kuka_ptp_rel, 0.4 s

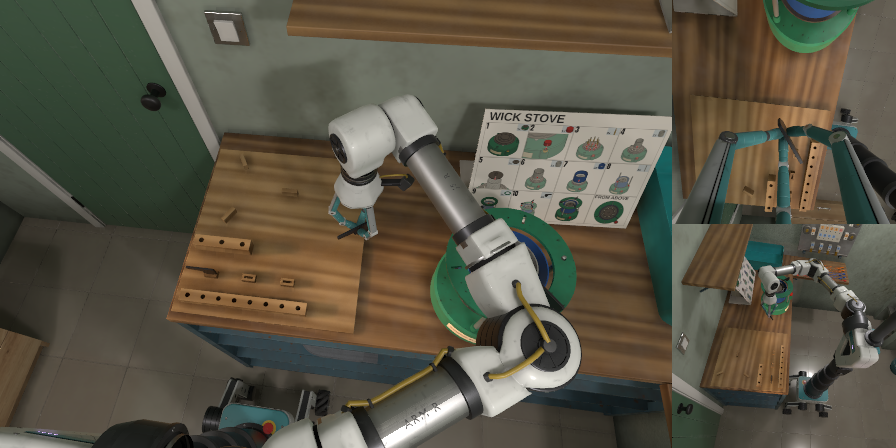R joints 87 61 -78 99 -90 99 60, 494 -290 1106, 0 0 -100, -92 39 0, 1, tips 0 -6 199, 9 5 200, -4 1 199. Torso joints 457. Base. Camera 109 -331 1893, 44 10 -89, 14 -99 -4

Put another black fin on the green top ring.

PTP_REL {A1 2.00, A2 3.47, A3 1.17, A4 -10.58, A5 -1.00, A6 3.10, A7 -23.64}
GRIP(1.1)
